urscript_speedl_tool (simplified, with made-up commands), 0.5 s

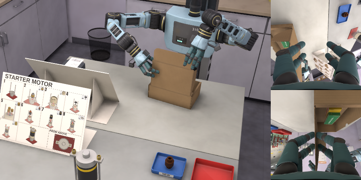R 132 963 1575, 72 61 -33, 42 0 91, 0, tips 19 -8 127, 19 7 127, -19 11 127, -19 -8 128. L 277 821 1429, -32 92 -21, -41 -34 -85, 54, tips 19 35 131, 19 -35 131, -19 -36 131, -19 35 131. Base. Camera 1124, 2 56 83, 100 -3 0

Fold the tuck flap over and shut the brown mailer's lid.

right: speedl(in_tool([0.001, 0.005, -0.001, 0.03, -0.01, -0.03]), a=5)
right: rq_move(255)
right: set_thumb([0.000, 0.000, 0.000])
right: set_index([0.000, 0.000, 0.000])
right: set_middle([0.000, 0.000, 0.000])
right: set_ring([0.000, 0.000, 0.000])
left: speedl(in_tool([-0.176, -0.047, -0.008, -0.12, 0.28, 0.00]), a=5)
left: rq_move(131)
left: set_thumb([0.000, 0.000, 0.000])
left: set_index([0.000, 0.000, 0.000])
left: set_middle([0.000, 0.000, 0.000])
left: set_ring([0.000, 0.000, 0.000])
set_base([0.000, 0.000, 0.000])
